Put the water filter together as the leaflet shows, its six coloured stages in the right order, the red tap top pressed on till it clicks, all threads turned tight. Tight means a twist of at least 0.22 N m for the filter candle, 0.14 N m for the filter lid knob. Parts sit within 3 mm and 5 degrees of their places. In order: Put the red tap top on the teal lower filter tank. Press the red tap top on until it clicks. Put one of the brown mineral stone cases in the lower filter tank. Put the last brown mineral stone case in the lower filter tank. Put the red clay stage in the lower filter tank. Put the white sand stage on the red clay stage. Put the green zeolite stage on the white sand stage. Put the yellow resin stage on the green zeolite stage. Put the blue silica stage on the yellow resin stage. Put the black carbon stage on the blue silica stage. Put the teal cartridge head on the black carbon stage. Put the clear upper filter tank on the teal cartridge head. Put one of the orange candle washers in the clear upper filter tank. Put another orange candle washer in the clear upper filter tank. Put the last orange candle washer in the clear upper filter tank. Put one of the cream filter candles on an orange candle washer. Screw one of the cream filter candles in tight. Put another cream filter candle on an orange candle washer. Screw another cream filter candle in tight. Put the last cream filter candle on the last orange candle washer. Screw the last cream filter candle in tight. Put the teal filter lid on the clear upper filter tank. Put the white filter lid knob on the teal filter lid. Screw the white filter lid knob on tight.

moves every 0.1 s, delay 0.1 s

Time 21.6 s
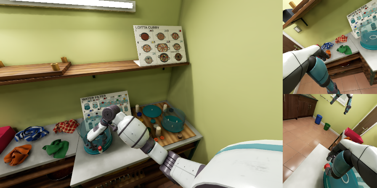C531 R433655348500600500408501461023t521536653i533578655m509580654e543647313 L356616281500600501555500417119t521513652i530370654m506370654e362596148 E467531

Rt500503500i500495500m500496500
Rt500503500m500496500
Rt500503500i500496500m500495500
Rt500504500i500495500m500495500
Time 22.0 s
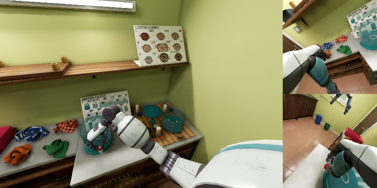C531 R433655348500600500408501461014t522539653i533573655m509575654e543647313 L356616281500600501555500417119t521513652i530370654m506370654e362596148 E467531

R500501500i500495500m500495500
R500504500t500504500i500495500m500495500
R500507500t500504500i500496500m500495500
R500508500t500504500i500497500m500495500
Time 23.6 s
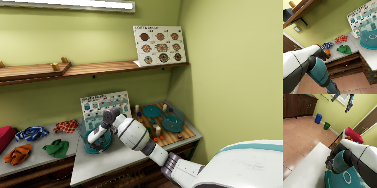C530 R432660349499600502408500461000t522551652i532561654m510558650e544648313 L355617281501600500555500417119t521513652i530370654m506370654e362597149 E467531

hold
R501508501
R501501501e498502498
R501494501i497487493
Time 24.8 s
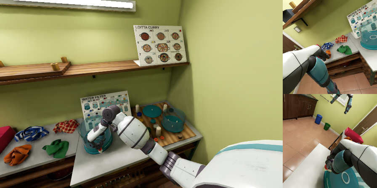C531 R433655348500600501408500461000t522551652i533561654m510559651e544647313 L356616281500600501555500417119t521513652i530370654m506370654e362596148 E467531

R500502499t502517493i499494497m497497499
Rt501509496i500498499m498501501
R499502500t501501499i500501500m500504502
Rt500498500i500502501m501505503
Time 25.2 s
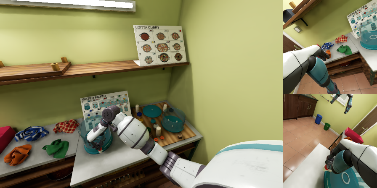C531 R433656348500600501408500461000t522552652i534563654m507560652e543647313 L356616281500600501555500417119t521513652i530370654m506370654e362596148 E467531

Rt500498500
Rt500497500i500503501m500504502
Rt500490501i501510501m500510501
Rt500483501i501518500m501518500
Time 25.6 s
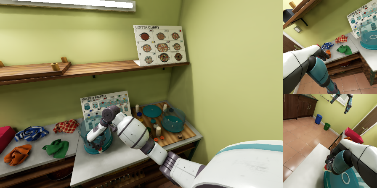C531 R432656348500600501408500461000t522549652i534566655m508565655e543647313 L356616281500600501555500417119t521513652i530370654m506370654e362596148 E467531

Rt500483501i500517501m501519500
Ri499512499
Rm500505500
Rt500499500
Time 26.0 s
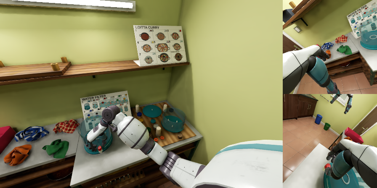C531 R432656348500600501408500461033t522531653i534584655m509585655e543647313 L356616281500600501555500417119t521513652i530370654m506370654e362596148 E467531

hold
Ri500499500m500499500
Ri500499500
R500503500
R500507500
R500510499
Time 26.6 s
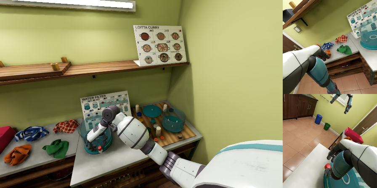C531 R432657348500600501408500461033t522531653i534584654m509585655e544647312 L356616281500600501555500417119t521513652i530370654m506370654e362596148 E467531

R500511499
R499511500
R499510500
R499507500
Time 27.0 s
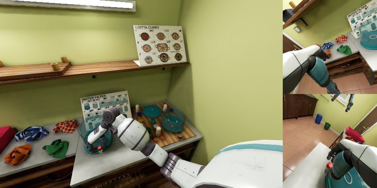C531 R432661348501600500408501461033t522531653i534584654m509585655e544648311 L356616281500600501555500417119t521513652i530370654m506370654e362596148 E467531

R500504500
hold
hold
hold
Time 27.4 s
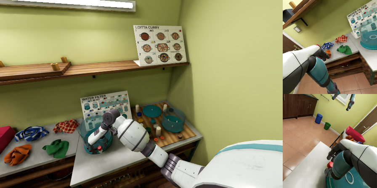C531 R432663348500600500408501461033t522531653i534584654m509585655e545648311 L356616281500600501555500417119t521513652i530370654m506370654e362596148 E467531

hold
hold
R500499500
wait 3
Rt499503500i500497500m500496500
Rt499504500i500496500m500495500
Ri500496500m500495500
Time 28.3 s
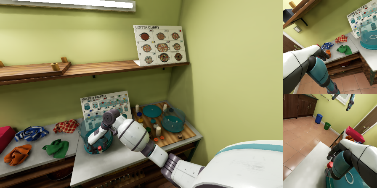C531 R432662348500600500408501461030t521532653i534583654m509583655e545648311 L356616281500600501555500417119t521513652i530370654m506370654e362596148 E467531

Rt500504500i500495500m500495500
Ri500496500m500495500
R501500500t500503500i500495500m500500499
Rt500503500i500495500
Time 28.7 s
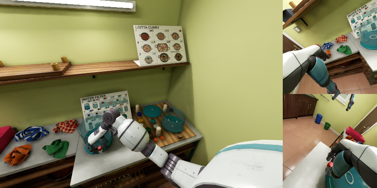C531 R432662348500600500408500460021t521536653i534577654m509578655e545648311 L356616281500600501555500417119t521513652i530370654m506370654e362596148 E467531

Rt500504500i500495500
Rt500504500i500495500
R500500500t500504500i500495500
Rt500499500i500495500
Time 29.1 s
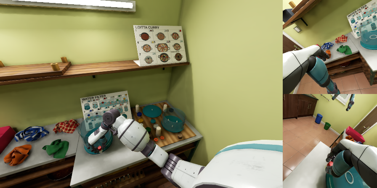C531 R432662348500600500408501461015t521540653i534571655m509581654e545648311 L356616281500600501555500417119t521513652i530370654m506370654e362596148 E467531

Ri500495500m501500500
Rt500501500i499499500
Rt501514497i498495498m500494498
Rt502524492i497490495m499489496
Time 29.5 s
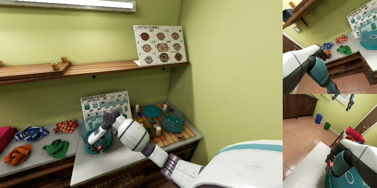C531 R432662348500600500408501461014t521540653i534568655m510581654e545648311 L356616281501600501555500417119t521513652i530370654m506370654e362596148 E467531

R500498500t502520493i498491496m499490496
R499496500t502521492i498490496m499489496
R499495501t502524491m499487494
Rt502526490i498490496m499485494
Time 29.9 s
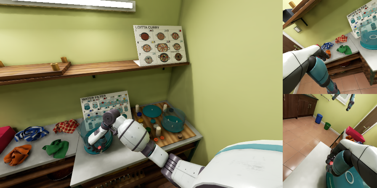C531 R432662348500600500408501460008t522544652i533565653m509580654e545648311 L356616280500600501555500417119t521513652i530370654m506370654e362596148 E467531

Rt503529488i498489495m499483493
hold
Rt502529488m499481492
Rt502529488
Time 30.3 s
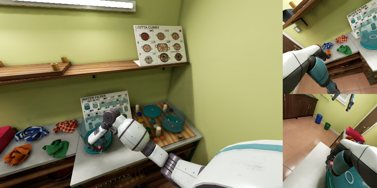C531 R432662348500600500408500460005t522545652i533561652m508581655e545648311 L356616281500600501555500417119t521513652i530370654m506370654e362596148 E467531

hold
Rt502529488i498494498m500480491
Rt501528488i498493497
hold
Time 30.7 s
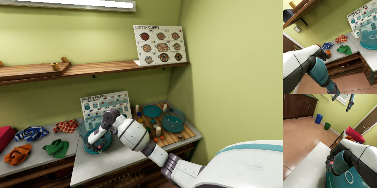C531 R432662348500600500408500460003t522546652i532559651m508581655e545648311 L356616281500600501555500417119t521513652i530370654m506370654e362596148 E467531

R500499500
R499502500
R499504501
hold
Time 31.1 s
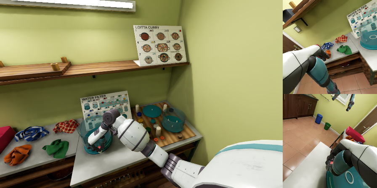C530 R432662348500600500408500460003t523546652i532558651m508581655e545648311 L356616281500600501555500417119t521513652i530370654m506370654e362596148 E467531

R500502502500500500500
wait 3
R499502502500500500500t499515495i499496498m500489496
Rt500499500i500499500m500499500
Ri500501500m500501500
hold
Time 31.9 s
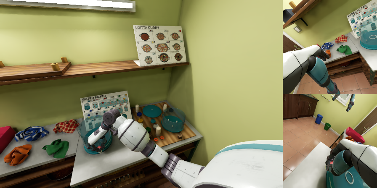C530 R432662348500600500408500460005t523545653i532558651m508582655e545648311 L356616281500600501555500417119t521513652i530370654m506370654e362596148 E467531

Rt499500500i500502500m500501500
R500501501t499499500i500503501
R500498501t499496500i501508501m500504500
R500494502t499491500i502514501m500508499
R500489502t499491500i502524502m501508499
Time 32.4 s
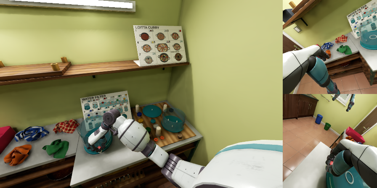C531 R432662348500600500408500460012t522541653i533563651m508585655e545648311 L356616281500600501555500417119t521513652i530370654m506370654e362596148 E467531

R500485501i500524502m501504499
R500486500i499515502m501499500e495498502
R501489500t500498500i500502501m500497500
R501493499i500496501m500496500
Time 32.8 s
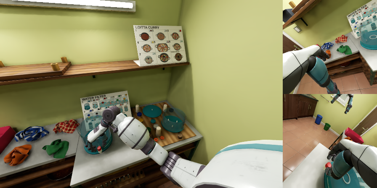C531 R432656348500600500408500460035t521534653i533588654m509590654e543647313 L356616281501600500555500417119t521513652i530370654m506370654e362596148 E467531

Rm500497500
R500500500m500497500
Rm500497500
Ri500499500m500499500
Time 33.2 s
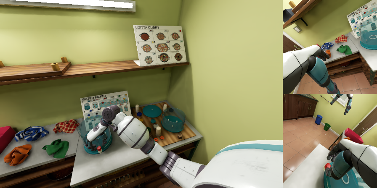C531 R433655348500600500408500460032t521533653i533584655m509586654e543647313 L356616281501600500555500417119t521513652i530370654m506370654e362596148 E467531

Rt500503500i500495500m500497500
Rm500496500
Ri500495500m500496500
Rt500502501i500495500m500496500
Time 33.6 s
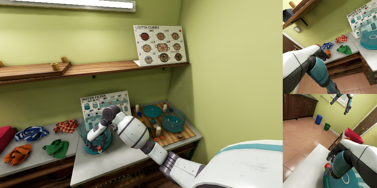C531 R433655348500600500408500460024t521535653i533579655m509582654e543647313 L356616281501600501555500417119t521513652i530370654m506370654e362596148 E467531

Rt500502501i500495500m500496500
Rt500503500i500495500m500496500
Rt500505500i500495500m500496500
Rt500505500i500495500m500496500
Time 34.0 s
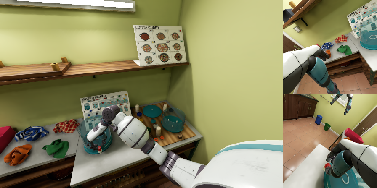C531 R433655348500600500408500460016t522538653i534572655m509577654e543647313 L356616281501600501555500417119t521513652i530370654m506370654e362596148 E467531

Rt500504500i500495500m500495500
Rt500505500i500494500m500495500
R500504500t500505500i500495500m500495500
R500508500t500505500m500495500
